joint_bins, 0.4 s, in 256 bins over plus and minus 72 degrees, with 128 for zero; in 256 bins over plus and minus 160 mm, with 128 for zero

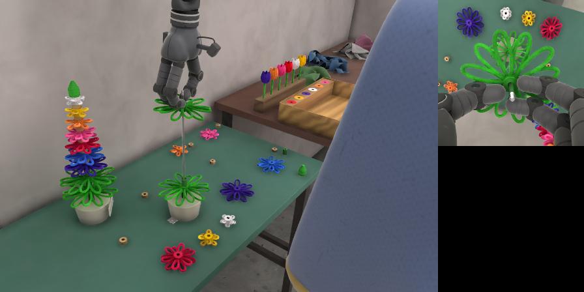R joints 125 14 -106 120 -65 22 85, 580 92 321, 6 5 -100, -38 92 3, 6, tips 0 -18 160, 15 17 161, -15 4 158. Torso joints 591. Camera -119 553 674, 67 -56 -49, -63 -78 3

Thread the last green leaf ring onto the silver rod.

119 135 123 143 140 92 128 0 128 128 128 128 128 128 128 128 128 127
